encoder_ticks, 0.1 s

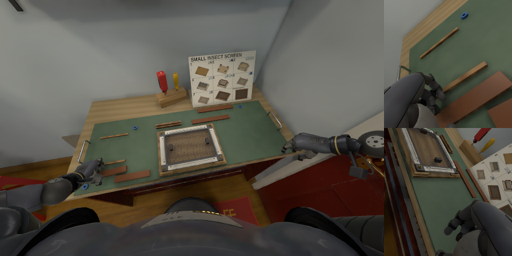R joints 88 107 -109 119 111 -46 -55, 334 -406 957, 0 0 -100, 62 78 0, 14, tips 15 26 124, 16 68 125, 6 43 74, -10 40 66, -21 39 60. L joints 65 99 -123 129 -8 -41 104, 293 419 838, 0 0 -100, -97 -25 0, 24, tips 16 -20 106, 17 -75 107, 6 -43 74, -10 -40 66, -21 -39 59. Torso joints 755. Base. Head 0 55. Camera 122 0 1456, 57 0 -82, 0 -100 0
3053,3266,810,3402,3314,1526,1426,14,15,26,124,16,68,125,6,43,74,-10,40,66,-21,39,60,2783,3172,643,3518,1954,1587,3231,24,16,-20,106,17,-75,107,6,-43,74,-10,-40,66,-21,-39,59,755,0,0,2048,2047,2674

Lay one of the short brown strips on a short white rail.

3053,3267,810,3402,3315,1526,1425,15,15,26,124,15,68,126,6,44,74,-10,40,66,-21,39,59,2780,3153,629,3504,1929,1582,3260,24,16,-20,106,17,-75,107,6,-43,74,-10,-40,65,-21,-38,59,755,0,0,2048,2047,2674
